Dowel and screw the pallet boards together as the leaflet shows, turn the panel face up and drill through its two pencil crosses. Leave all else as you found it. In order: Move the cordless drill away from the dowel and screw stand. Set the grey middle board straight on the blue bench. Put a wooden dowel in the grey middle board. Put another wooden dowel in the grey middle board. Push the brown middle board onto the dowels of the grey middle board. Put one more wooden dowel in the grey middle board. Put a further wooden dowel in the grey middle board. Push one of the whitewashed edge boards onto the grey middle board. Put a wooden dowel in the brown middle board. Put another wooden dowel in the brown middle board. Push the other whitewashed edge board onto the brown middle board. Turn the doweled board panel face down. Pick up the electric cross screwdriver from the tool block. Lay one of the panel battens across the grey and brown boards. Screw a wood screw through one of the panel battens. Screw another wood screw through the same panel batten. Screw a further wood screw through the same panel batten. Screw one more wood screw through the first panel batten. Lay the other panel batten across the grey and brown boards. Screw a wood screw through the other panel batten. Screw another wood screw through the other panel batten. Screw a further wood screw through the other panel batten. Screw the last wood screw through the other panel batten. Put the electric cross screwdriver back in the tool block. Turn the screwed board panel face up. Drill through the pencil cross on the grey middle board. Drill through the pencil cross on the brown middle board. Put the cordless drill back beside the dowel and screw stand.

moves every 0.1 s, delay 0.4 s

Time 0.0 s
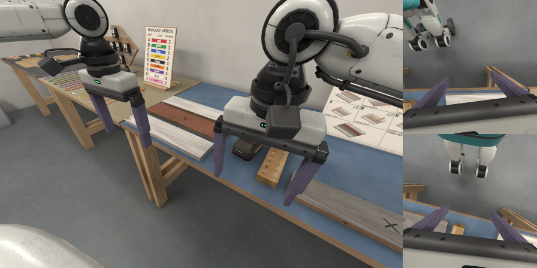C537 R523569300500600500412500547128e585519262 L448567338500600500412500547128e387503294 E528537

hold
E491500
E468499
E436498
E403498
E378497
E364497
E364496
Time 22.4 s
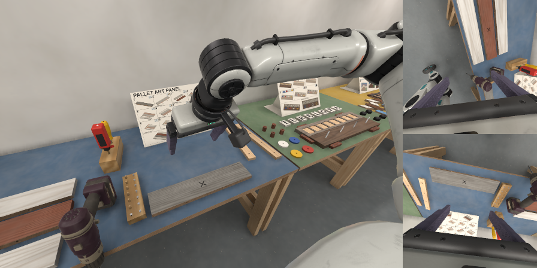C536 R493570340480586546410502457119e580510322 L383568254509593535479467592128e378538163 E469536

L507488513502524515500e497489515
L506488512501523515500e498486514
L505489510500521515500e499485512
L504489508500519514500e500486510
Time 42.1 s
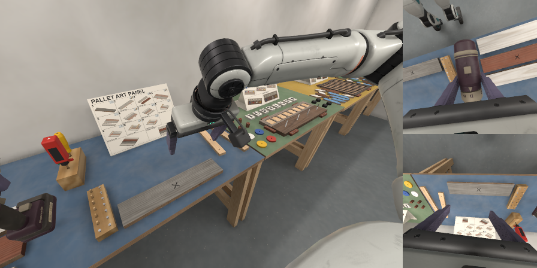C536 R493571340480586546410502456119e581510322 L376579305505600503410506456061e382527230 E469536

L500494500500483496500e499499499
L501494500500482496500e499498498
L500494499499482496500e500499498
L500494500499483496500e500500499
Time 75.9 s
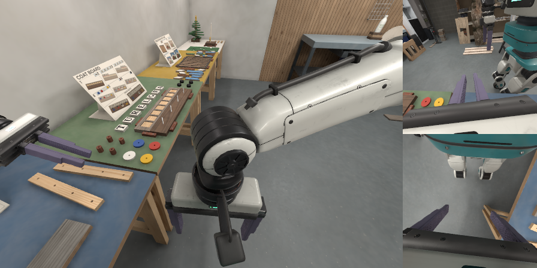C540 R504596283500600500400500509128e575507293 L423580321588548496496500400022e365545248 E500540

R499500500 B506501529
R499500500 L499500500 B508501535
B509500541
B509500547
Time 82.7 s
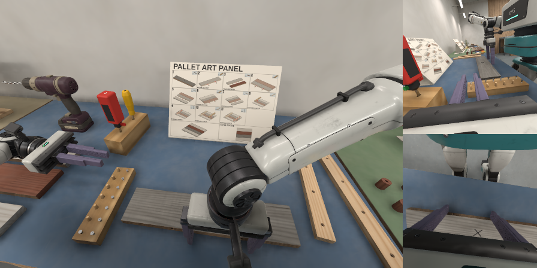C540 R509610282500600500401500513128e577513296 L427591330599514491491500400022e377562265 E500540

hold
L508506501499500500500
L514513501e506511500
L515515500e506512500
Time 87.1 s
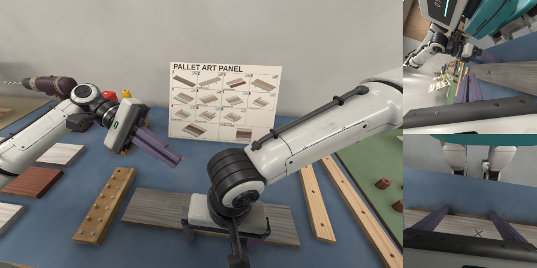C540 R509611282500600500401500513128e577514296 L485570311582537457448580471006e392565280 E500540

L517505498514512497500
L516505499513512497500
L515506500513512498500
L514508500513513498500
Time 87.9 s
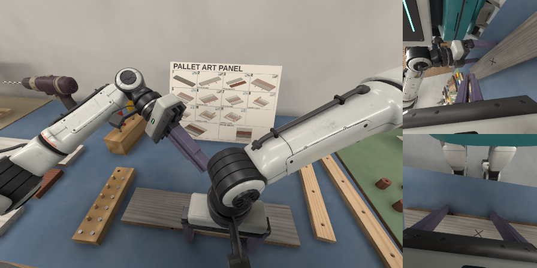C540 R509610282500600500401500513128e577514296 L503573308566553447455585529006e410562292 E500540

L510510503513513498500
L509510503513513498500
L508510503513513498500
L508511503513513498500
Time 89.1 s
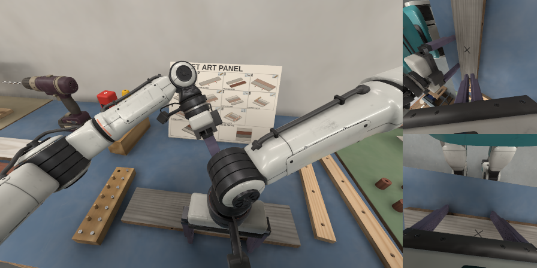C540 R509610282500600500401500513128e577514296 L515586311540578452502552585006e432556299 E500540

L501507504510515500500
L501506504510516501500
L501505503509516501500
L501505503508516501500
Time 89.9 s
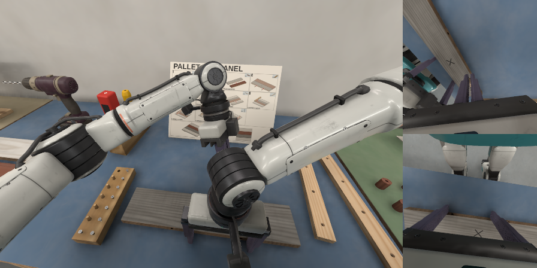C540 R509610282500600500401500513128e577514296 L517593314521591464542525587006e442550301 E500540

L499502502506517501500
L500501501505518500500
L499501502505518500500
L499501502504518500500
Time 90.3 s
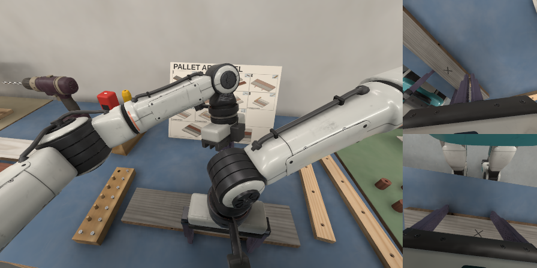C540 R509611282500600500401500513128e577514296 L517595316511595472565515574006e445546301 E500540

L499500501504517500500
L499500501502510500500
hold
hold
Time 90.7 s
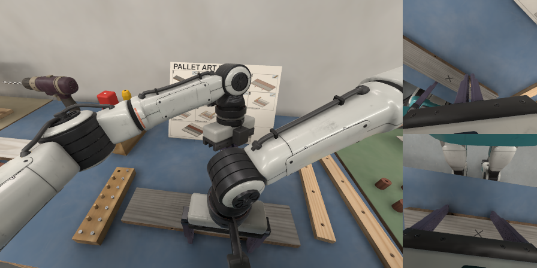C540 R509611282500600500401500513128e577514296 L517596317503597478583510555006e447543301 E500540

hold
L500499500502508499500
L500499501503516499500
L499499501502518499500e501494500
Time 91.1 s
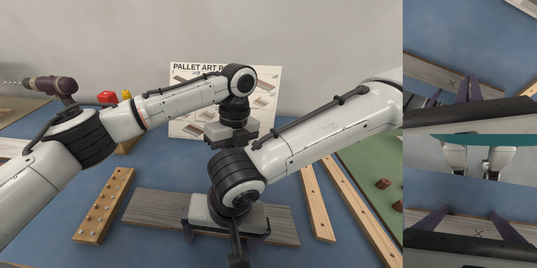C540 R509611282500600500401500513128e577514296 L517596317500598480591508541006e449543301 E500540

L499500501502518498500
L500499501502518497500
L500499501501518497500
L499500501500517497500
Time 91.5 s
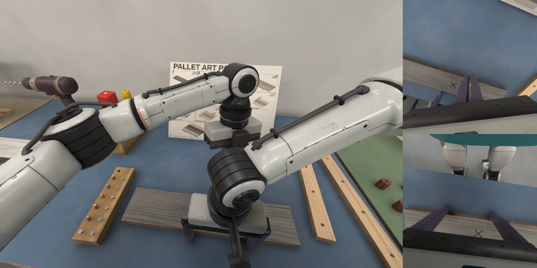C540 R509611282500600500401500513128e577514296 L517596317499598483595507530006e449542301 E500540

L499502500500515498500
L500508500500510498500
L500514500500504499500
L500510500500501500500
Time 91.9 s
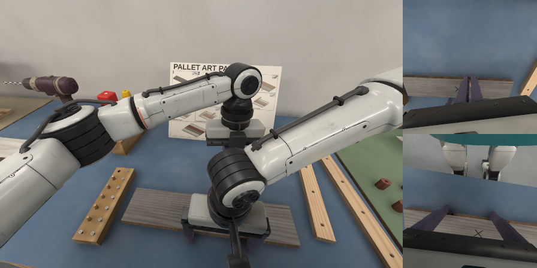C540 R509611282500600500401500513128e577514296 L516595318498599486600502502006e449541301 E500540

hold
L501500500
L500500500
hold
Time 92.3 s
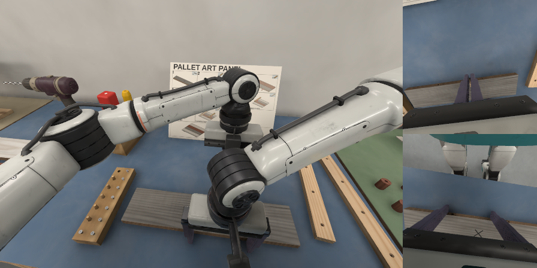C540 R509611282500600500401500513128e577514296 L516599318498599486599500487006e448543301 E500540

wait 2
L510508498
L521516496501500500500
L523518496
L518515497
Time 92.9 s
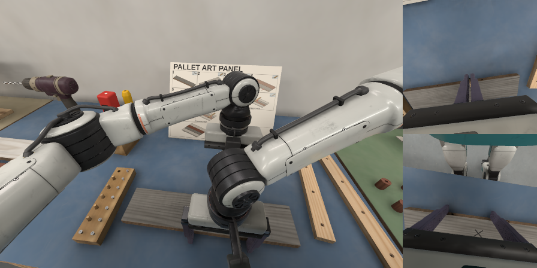C540 R509611282500600500401500513128e577514296 L516600318498599486599500486006e448544301 E500540

L510512499
L505510499
L502508499500499499500
L501507500
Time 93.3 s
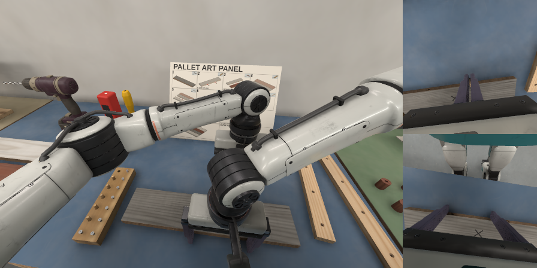C540 R509611282500600500401500513128e577514296 L523605316498599486599500486006e455546299 E500540

hold
L500501499
L500500498
L499500497
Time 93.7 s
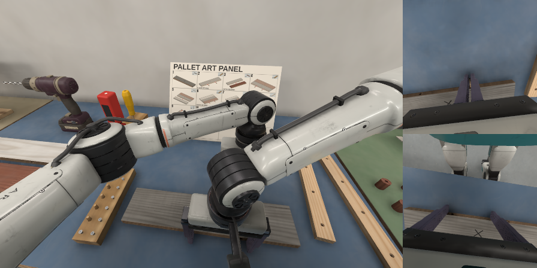C540 R509611282500600500401500513128e577514296 L526610316499599487599500487006e457548298 E500540

L499500496
L499500495
R500500501 L499500494
R500500503 L499501493
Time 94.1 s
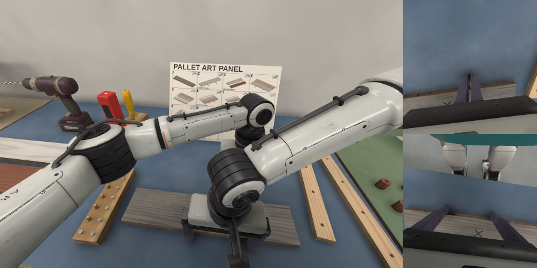C540 R509611282500600500401500513128e577514296 L526611315499599487599499487006e457549298 E500540

R501500505502500500500 L499501492498501501500
R501500507 L499501491497501501500
R501500507502499499500
L500502491
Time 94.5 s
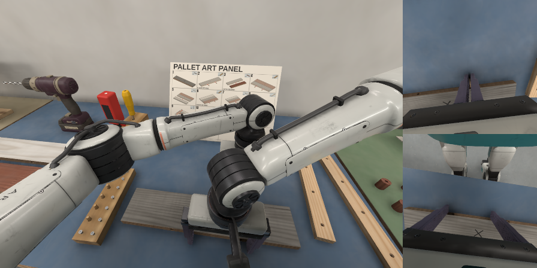C540 R509611282500600500401500514128e577514296 L526610314499599488599499488006e455549299 E500540

hold
L499502492e500499500
Le501497501
R502500508 L500502492
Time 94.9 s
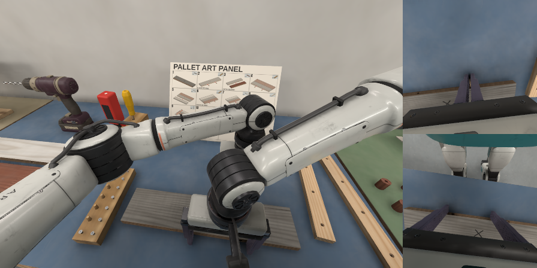C540 R509611282500600500401500514128e577514296 L526610314499599489599499488006e455549299 E500540

L499502492
R501500507
R501500506502499500500 L500502496
R501500505 L500501500
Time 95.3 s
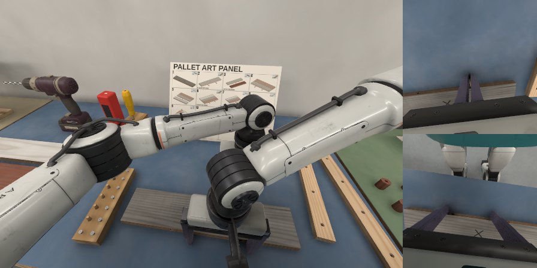C540 R509611282500600500401500514128e577514296 L526610314499599488599499488006e455548299 E500540

R501500504501499500500 L501500504
R500499502 L500500507500500500500
R500499500 L500499505501500500500
L500499502
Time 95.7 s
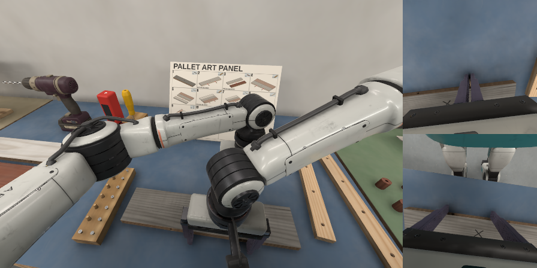C540 R509610282500600500401500514128e577514296 L526610314499599488599499488006e455548299 E500540

hold
hold
hold
L500494500
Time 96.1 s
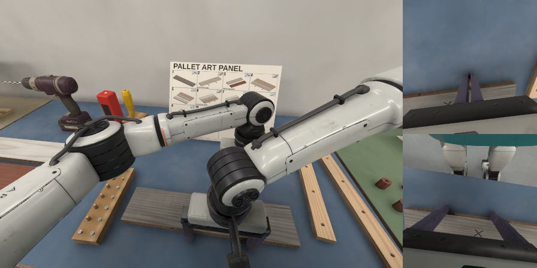C540 R509610282500600500401500513128e577514296 L526610316498599487599500487006e457547299 E500540

L501488500
L501487499
L500490496
L499496493
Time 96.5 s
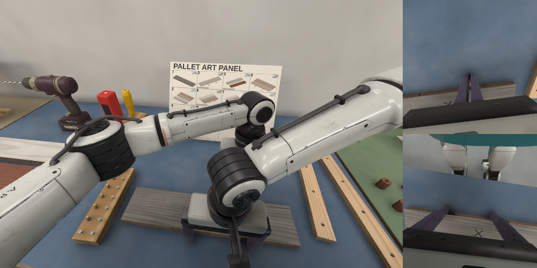C540 R509610282500600500401500513128e577514296 L526609316498599487599500487006e457547299 E500540

L499501492
L499504495
L499505499
L500506500
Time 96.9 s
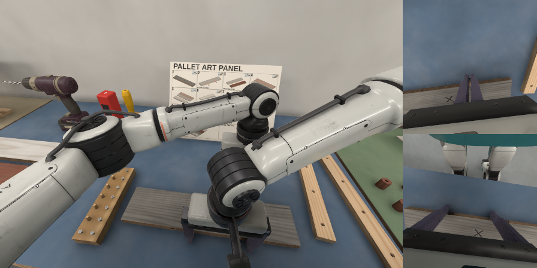C540 R509610282500600501401500513128e577514296 L526604315498599487599500487006e457545299 E500540

L500505500
L500503501
L500502502
L501501506
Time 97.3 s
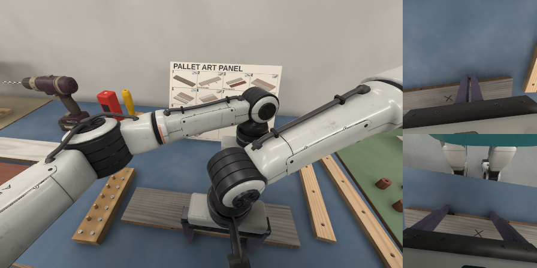C540 R509610282500600500401500513128e577514296 L526606313498599487599500487006e456546299 E500540

L501500509
L501502506
L501506502
L500508500
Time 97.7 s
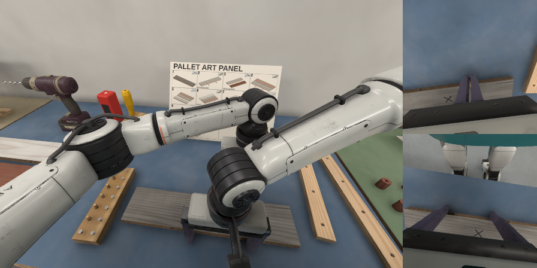C540 R509610282500600501401500513128e577514296 L526607314498599486599500487006e456546299 E500540

L500507500
L500505500
L500502499
L500500498
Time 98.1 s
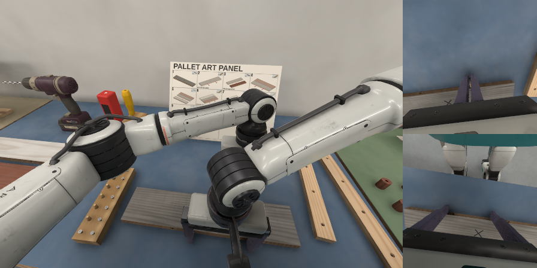C540 R509610282500600500401500513128e577514296 L526609316498599487599500487006e457547299 E500540

L500500497
L499500496
L499500495
R500501501 L499500495499500500500
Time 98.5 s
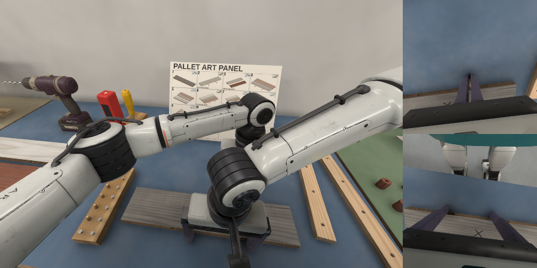C540 R509610282500600500401500513128e577514296 L526610316498599487599500487006e457548299 E500540

R500501503 L499500495
R501501504 L500502494
R501501505 L499502493
R501501505502499500500
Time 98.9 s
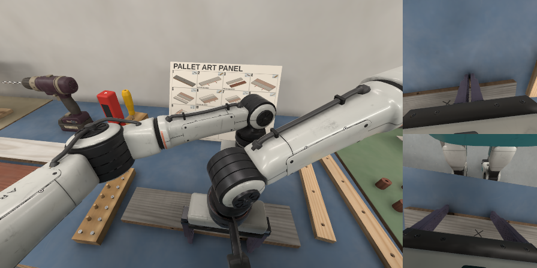C540 R509610282500600500401500513128e577514296 L526610314498599487599500487006e456548299 E500540

L500502495497500501500
hold
hold
R500500504501499500500 L500502497499501500510
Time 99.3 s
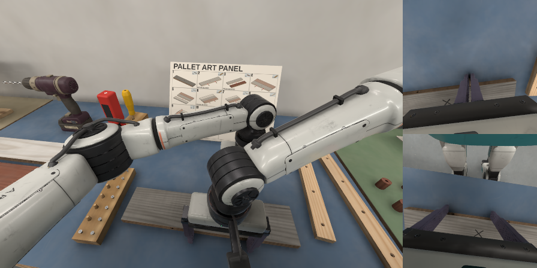C540 R509611282500600500401500514128e577514296 L526610313499599488599499487006e455549299 E500540

R500500502 L500502498499501500509
R500500501 L500502499500500500500
R500500500500499500500 L501502501501500500500
L501502505504500500500
L501501508507500499500
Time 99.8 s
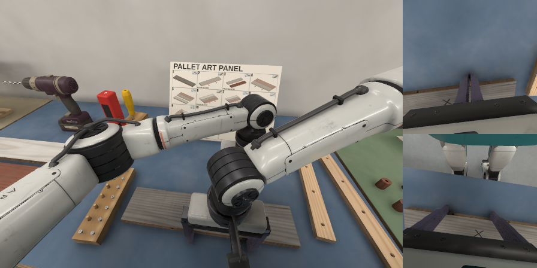C540 R509611282500600500401500514128e577514296 L526610313498599487599500487006e456548299 E500540

L500501510508501499500
L500501509508501499500
R500500500 L501500505505500499500
hold
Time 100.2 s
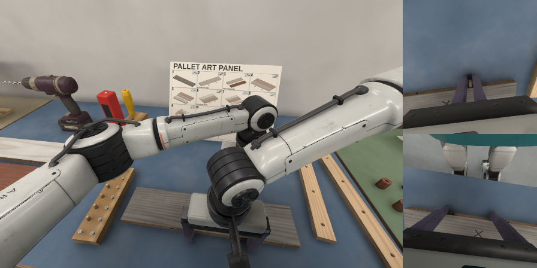C540 R509610282500600500401500513128e577514296 L526610314499600491599500487015e456548299 E500540

hold
L500500500500500500485
hold
hold
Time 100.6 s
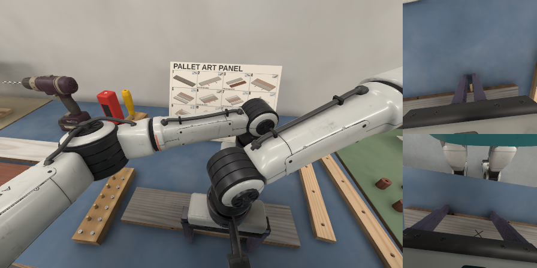C540 R509611282500600500401500513128e577514296 L527611317500600500599500486015e454548299 E500540

hold
hold
hold
hold
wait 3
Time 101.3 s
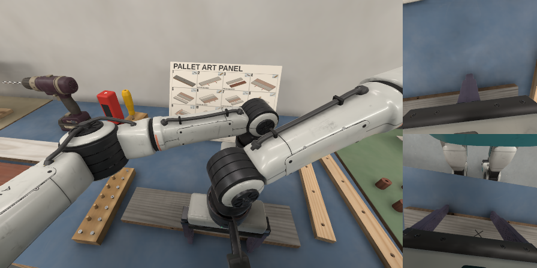C540 R509611282500600500401500513128e577514296 L527611317500600500599500486000e453548299 E500540

hold
R500500502 L500500497
R500500504501499500500 L499501493499500500500
R501501505502498500500 L499501492
R501501507 L499501490498500501500
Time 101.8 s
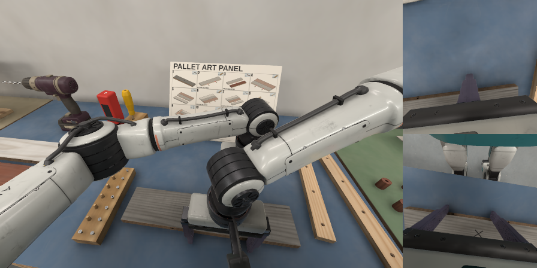C540 R509611282500600500401500513128e577514296 L527611317500600500599500486000e453548299 E500540

R501501509502497500500 L499501487497501501500
R502501511503497500500e501496499 L499501485
R502501514504496500500 L499502483496501501500
R502501516505495500500 L498502481495501501500
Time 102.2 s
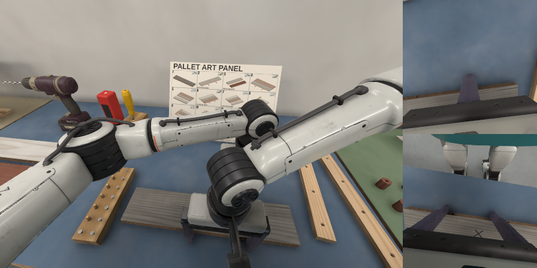C540 R509611282500600500401500512127e577514296 L526611316500600501599500487000e453548299 E500540

R502501518 L498502479
R502501520506494500500 L498502478494502501500
hold
hold
